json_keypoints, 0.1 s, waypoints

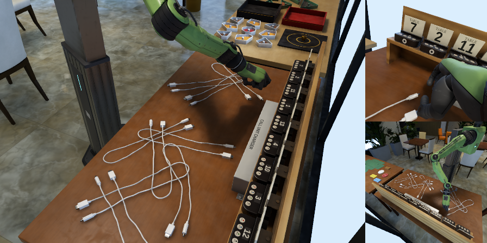R 370 -569 875, 34 5 -94, 50 -86 14, 15, tips 17 26 106, 17 68 108, 6 44 74, -10 40 66. Base. Camera -485 -1161 1536, 47 59 -65, 79 -62 1
{"arm": {"points": [329.7, -574.1, 987.9, 361.8, -553.6, 872.7, 379.1, -583.4, 877.5], "thumb": [17.0, 25.9, 106.4], "index": [17.0, 67.9, 108.1], "middle": [6.0, 43.6, 74.1], "ring": [-10.1, 40.1, 65.9]}, "base": [0.0, 0.0, 0.000]}

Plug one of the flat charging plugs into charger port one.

{"arm": {"points": [327.8, -570.6, 977.5, 370.1, -551.5, 865.4, 380.9, -585.8, 869.5], "thumb": [17.1, 25.8, 106.4], "index": [16.6, 67.9, 108.1], "middle": [5.9, 43.6, 74.1], "ring": [-10.2, 39.7, 66.2]}, "base": [-0.1, 0.0, 0.000]}
